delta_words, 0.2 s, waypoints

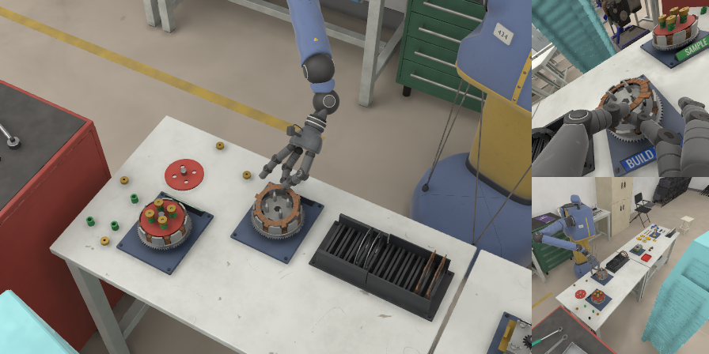R 13 1625 1241, -44 54 -72, -56 46 69, 32, tips 0 4 169, 15 103 172, -15 15 175. Base. Camera 1749, -2 79 62, 100 3 0

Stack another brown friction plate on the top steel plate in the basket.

R right 1 down 6 tipaway 0 close 14t500511493i500500500m500482492 B500500500
